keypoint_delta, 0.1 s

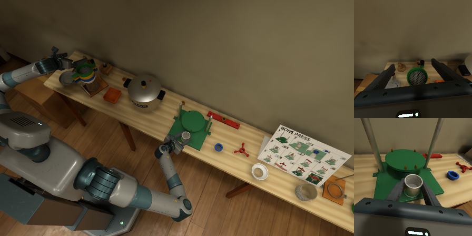R 126 1361 558, 62 50 61, 70 1 -72, 56. L -593 1067 961, 23 57 79, 96 0 -28, 128. Base. Camera 1411, 4 89 45, 100 -5 0

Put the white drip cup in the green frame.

R500500500485499514514500485 L500500500500501501500500501 B500500500
